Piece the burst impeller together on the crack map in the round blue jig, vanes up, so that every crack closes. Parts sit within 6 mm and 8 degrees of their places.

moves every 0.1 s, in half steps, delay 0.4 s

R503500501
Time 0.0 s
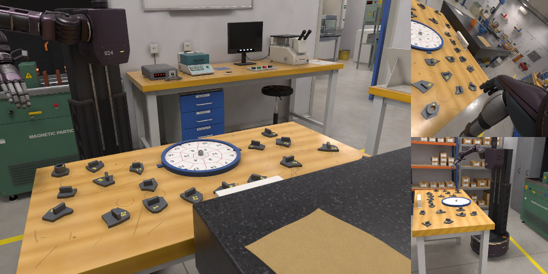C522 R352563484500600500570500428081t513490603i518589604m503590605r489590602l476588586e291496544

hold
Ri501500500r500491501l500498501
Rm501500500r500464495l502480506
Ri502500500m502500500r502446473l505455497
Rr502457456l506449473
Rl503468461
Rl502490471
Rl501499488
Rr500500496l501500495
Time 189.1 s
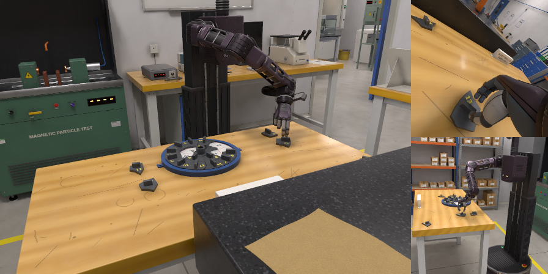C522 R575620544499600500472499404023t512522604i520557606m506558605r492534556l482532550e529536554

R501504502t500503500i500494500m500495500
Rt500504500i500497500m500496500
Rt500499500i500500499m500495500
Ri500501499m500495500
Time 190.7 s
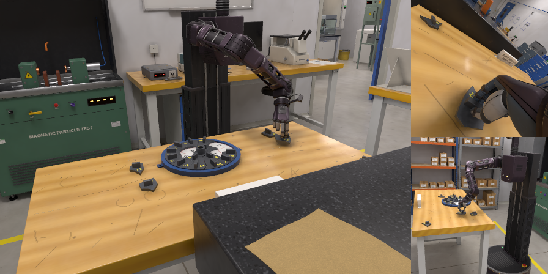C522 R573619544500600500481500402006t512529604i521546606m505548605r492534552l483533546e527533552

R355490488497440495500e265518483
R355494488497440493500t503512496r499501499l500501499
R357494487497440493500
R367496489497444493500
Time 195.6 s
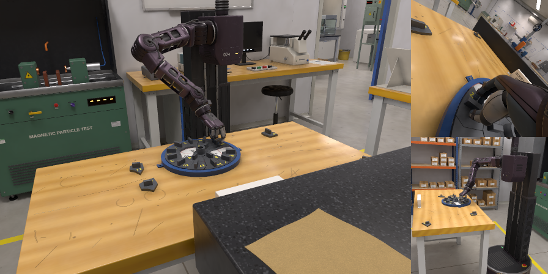C522 R505622535503600499575497433018t512524605i520554606m506554605r492534551l481534546e438532559

Rr500499501
R501490502r500499501
R501474502l500500501e483496515
R498460496498498501500e474490521
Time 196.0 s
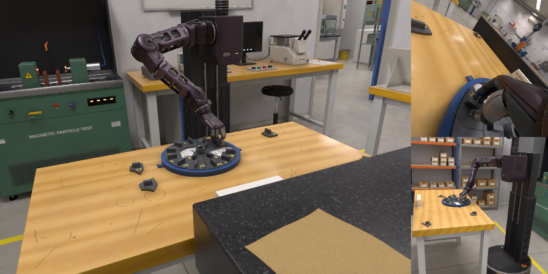C522 R505622535503600499575497433017t512525605i520554606m506554605r492535554l482532549e438532559

R490454489496494506500e472488524
R478450473490488511500t500496500i500504500m500504500
R465448459483484517500
R455448446479480521500
R450448439475478523500
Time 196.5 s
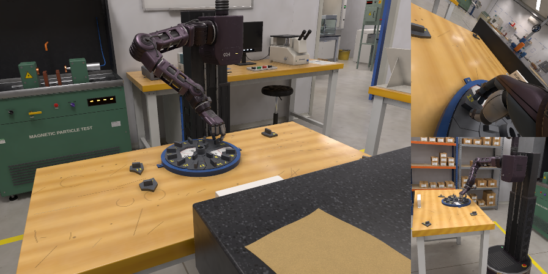C522 R504617535503600498575497434017t512525605i520554606m506554605r492534555l482532550e434531562

R453458440475478523500
R461472454479484516500
R475486470487490510500
hold
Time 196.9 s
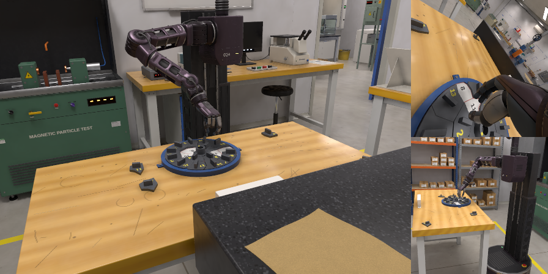C522 R497607526492599487582499443024t512521605i520558606m506558605r492534555l482532550e428527568

hold
R503500501498500501500
hold
hold
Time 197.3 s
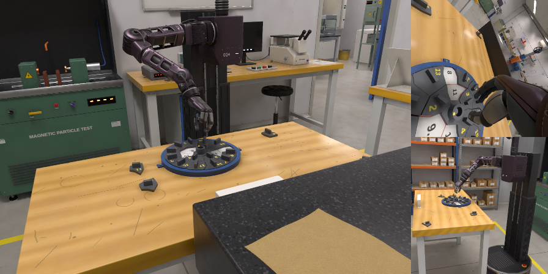C522 R490601517485595474587501451025t512521605i520558606m506558605r492534555l482532550e426527570

R501500502
B501499505
B502497513
B503494523
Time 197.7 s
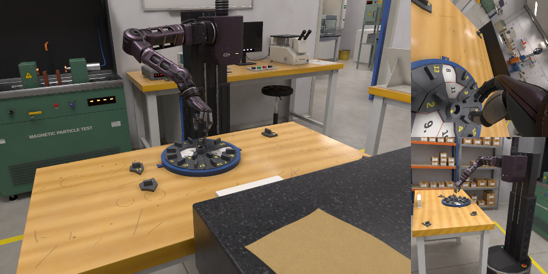C522 R489601517484595473587501451025t512521605i520558606m506558605r492534555l482532550e426527570

B505492533
B506490542
B507488551
B508486558
